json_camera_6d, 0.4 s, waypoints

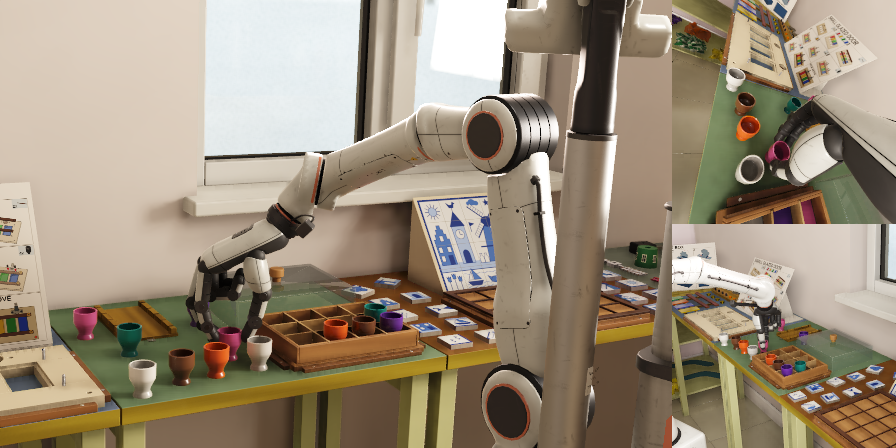R -178 175 1697, -7 97 22, -100 -7 0, 33, tips 22 36 177, 34 89 179, 9 91 179, -14 57 94, -30 56 84. Base. Camera 1382, 4 -97 -22
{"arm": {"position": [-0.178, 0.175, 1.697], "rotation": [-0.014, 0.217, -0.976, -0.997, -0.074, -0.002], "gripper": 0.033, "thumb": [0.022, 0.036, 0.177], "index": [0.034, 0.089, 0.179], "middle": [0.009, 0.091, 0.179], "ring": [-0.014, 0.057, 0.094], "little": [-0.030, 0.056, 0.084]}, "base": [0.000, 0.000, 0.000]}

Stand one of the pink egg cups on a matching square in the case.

{"arm": {"position": [-0.168, 0.148, 1.697], "rotation": [-0.039, 0.215, -0.976, -0.997, -0.078, 0.022], "gripper": 0.016, "thumb": [0.022, 0.050, 0.174], "index": [0.033, 0.083, 0.176], "middle": [0.008, 0.086, 0.176], "ring": [-0.014, 0.057, 0.090], "little": [-0.029, 0.056, 0.080]}, "base": [0.000, 0.000, 0.000]}
